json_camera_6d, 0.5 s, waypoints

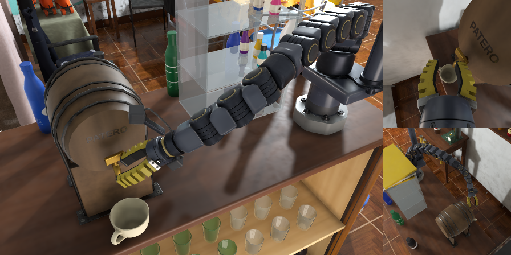R -117 75 615, -83 44 36, -1 -65 76, 33. Camera 688, -1 -76 -65
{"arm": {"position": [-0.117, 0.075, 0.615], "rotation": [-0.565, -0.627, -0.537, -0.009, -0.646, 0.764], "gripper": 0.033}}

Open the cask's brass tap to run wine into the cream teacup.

{"arm": {"position": [-0.123, 0.070, 0.621], "rotation": [-0.565, -0.626, -0.537, -0.009, -0.647, 0.763], "gripper": 0.032}}
